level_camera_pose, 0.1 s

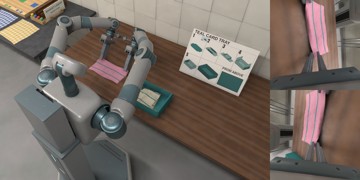R -109 1232 1217, -37 77 -52, 45 64 63, 10. L -284 1233 1342, -37 77 -52, -44 -64 -63, 17. Base. Camera 1257, -3 77 64, 100 4 0
R473808554463577448545564563010 L429808586463577448456436437017 B500500500

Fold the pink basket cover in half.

R472808554463577448545564563018 L429808585463577448456436437018
